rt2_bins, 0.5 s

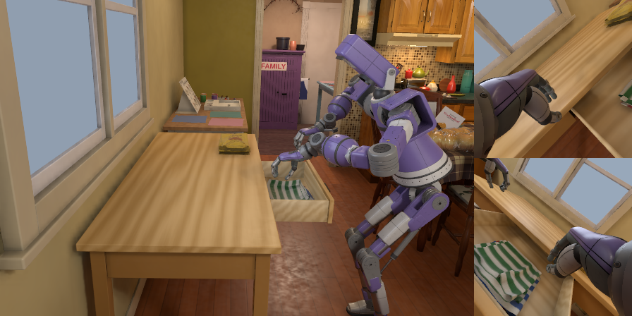R 378 -295 881, 39 14 -91, 86 31 41, 7, tips 15 37 124, 21 58 125, 4 59 125, -13 58 122. L 534 139 883, 25 -8 -97, -92 29 -26, 30, tips 15 -24 124, 21 -70 125, 4 -70 125, -13 -70 122. Base. Camera 766 1702 1450, -2 -95 -30, -100 2 2

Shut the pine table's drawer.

0 75 114 110 134 109 132 252 128 129 129 128 125 128 128 123 129 128 123 128 128 128 128 128 128 128 174 128 128 128 128 128 128 128 128 128 128 128 128 128 128 128
